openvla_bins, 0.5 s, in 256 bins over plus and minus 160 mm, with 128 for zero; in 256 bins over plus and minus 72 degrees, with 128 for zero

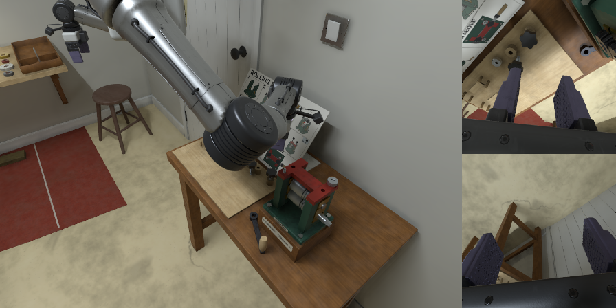R -645 -428 1180, 0 74 67, -11 -67 73, 94. L 150 -40 855, 0 74 67, -29 64 -71, 41. Base. Camera 767, 0 -74 -67

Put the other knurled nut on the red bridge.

128 128 128 128 128 128 255 98 123 194 128 68 73 111 128 128 128
